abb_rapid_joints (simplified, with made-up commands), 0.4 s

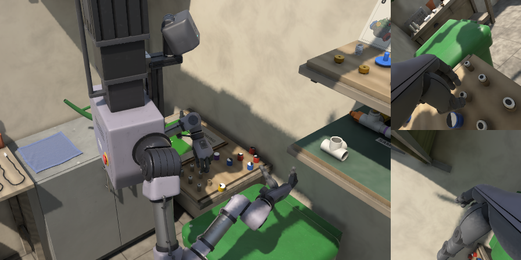R joints -12 26 134 56 -27 82, 479 -197 371, 36 91 21, 93 -32 -19, 96, tips 15 -12 123, 26 105 124, 5 106 125, -16 106 122, -40 102 103. L joints 0 18 112 56 -100 -68, 379 245 79, -1 0 -100, -8 100 0, 25, tips 15 -27 125, 22 -67 125, 5 -67 126, -11 -40 66, -27 -37 59. Torso joints 589. Base. Camera -276 -1206 1385, 33 76 -57, 92 -40 0
T_ROB_R: MoveAbsJ [-12.0,25.8,134.2,56.1,-27.2,82.3], v10, fine, tool0;
T_ROB_R: g_MoveTo 96.0;
T_ROB_R: Set_thumb [15.0,-12.0,123.1];
T_ROB_R: Set_index [25.9,105.4,124.4];
T_ROB_R: Set_middle [5.0,106.3,125.3];
T_ROB_R: Set_ring [-16.1,106.2,121.7];
T_ROB_R: Set_little [-39.7,102.0,103.2];
T_ROB_L: MoveAbsJ [-0.1,18.2,112.3,56.3,-100.0,-67.6], v10, fine, tool0;
T_ROB_L: g_MoveTo 24.9;
T_ROB_L: Set_thumb [15.2,-27.0,124.6];
T_ROB_L: Set_index [22.2,-66.8,125.2];
T_ROB_L: Set_middle [5.0,-67.0,125.6];
T_ROB_L: Set_ring [-11.4,-40.5,65.6];
T_ROB_L: Set_little [-27.0,-37.5,59.2];
Set_torso [588.8];
Set_base [0.0,0.0,0.0];

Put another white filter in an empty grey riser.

T_ROB_L: MoveAbsJ [-0.5,16.6,108.7,54.1,-98.0,-71.3], v80, fine, tool0;
T_ROB_L: g_MoveTo 17.7;
T_ROB_L: Set_thumb [15.2,-29.9,124.4];
T_ROB_L: Set_index [22.2,-64.6,125.2];
T_ROB_L: Set_middle [5.0,-63.6,124.6];
T_ROB_L: Set_ring [-11.4,-40.5,66.6];
T_ROB_L: Set_little [-27.0,-37.5,60.2];
